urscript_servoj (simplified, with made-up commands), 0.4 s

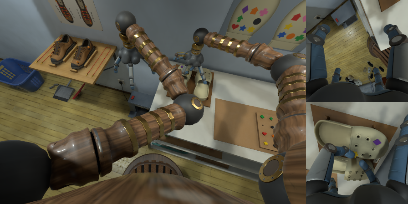R joints 38 77 -101 78 78 -77 91, 775 -233 110, 0 0 -100, 67 -74 0, 26, tips 0 -23 163, 145 0 158, 0 22 163, -144 0 160. L joints -63 67 80 110 -70 -107 48, 633 127 258, 0 0 -100, 0 -100 0, 195, tips 0 110 179, 110 0 179, 0 -110 179, -110 0 179. Torso joints 429. Base. Camera 103 -1 856, 48 2 -88, 4 -100 0
right: servoj([0.6592, 1.3368, -1.7553, 1.3632, 1.3693, -1.3425, 1.5814])
right: rq_move(222)
right: set_thumb([0.000, -0.023, 0.163])
right: set_index([0.145, 0.000, 0.158])
right: set_middle([0.000, 0.022, 0.163])
right: set_ring([-0.144, 0.000, 0.160])
left: servoj([-1.0978, 1.1639, 1.3906, 1.9196, -1.2290, -1.8642, 0.8371])
left: rq_move(0)
left: set_thumb([0.000, 0.110, 0.179])
left: set_index([0.110, 0.000, 0.179])
left: set_middle([0.000, -0.110, 0.179])
left: set_ring([-0.110, 0.000, 0.179])
set_torso([0.429])
set_base([0.000, 0.000, 0.0000])

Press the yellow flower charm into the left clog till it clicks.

right: servoj([0.6534, 1.3231, -1.7538, 1.3258, 1.3636, -1.3345, 1.5530])
right: rq_move(221)
right: set_index([0.146, 0.000, 0.157])
right: set_middle([0.000, 0.023, 0.163])
right: set_ring([-0.146, 0.000, 0.158])
set_base([0.000, 0.000, -0.0003])
